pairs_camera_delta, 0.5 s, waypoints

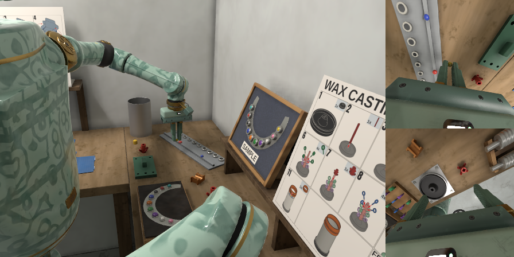R 32 298 402, -1 92 39, -6 39 -92, 110. L -63 34 1195, -1 92 39, -93 14 -34, 11. Base. Camera 1394, 1 -92 -39

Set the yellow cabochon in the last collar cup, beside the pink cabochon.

R: position x=+0 y=+0 z=+0 | L: position x=+30 y=+78 z=-179 rotation rx=+0.1 ry=-15.5 rz=-6.5 grip=-1 | base forward=+0 left=+0 turn_left=+0.0
